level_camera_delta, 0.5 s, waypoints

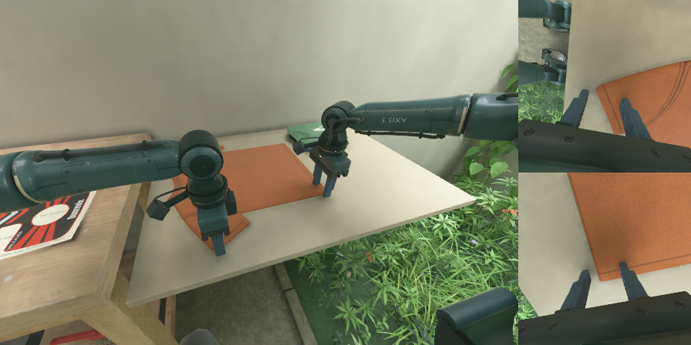R 181 369 438, 0 100 1, -29 -1 96, 46. L -88 363 261, 1 100 0, -29 0 96, 50. Base. Head -15 36. Camera 391, 0 59 81, 100 0 0

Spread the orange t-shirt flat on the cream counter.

R501514499 L499514499500500500500 B500500500
